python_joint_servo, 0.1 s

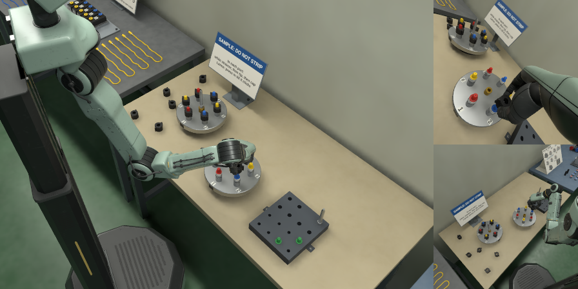R joints 39 15 109 40 -112 -61, 507 -183 1033, 1 1 -100, 74 67 1, 15, tips 19 33 148, 20 80 150, 8 54 76, -14 52 68. Torso joints 768. Base. Camera 41 -1093 2328, 25 60 -75, 92 -39 0
arm.servo_j([0.679, 0.265, 1.907, 0.704, -1.950, -1.066])
arm.gripper.move(0.015)
arm.move_thumb(0.019, 0.033, 0.148)
arm.move_index(0.020, 0.080, 0.150)
arm.move_middle(0.008, 0.054, 0.076)
arm.move_ring(-0.014, 0.052, 0.068)
torso.move(0.768)
base.move(0.000, 0.000, 0.000)

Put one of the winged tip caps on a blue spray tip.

arm.servo_j([0.683, 0.241, 1.873, 0.681, -1.905, -1.107])
arm.gripper.move(0.000)
arm.move_thumb(0.020, 0.044, 0.146)
arm.move_index(0.021, 0.070, 0.147)
arm.move_middle(0.008, 0.053, 0.076)
arm.move_ring(-0.014, 0.051, 0.067)
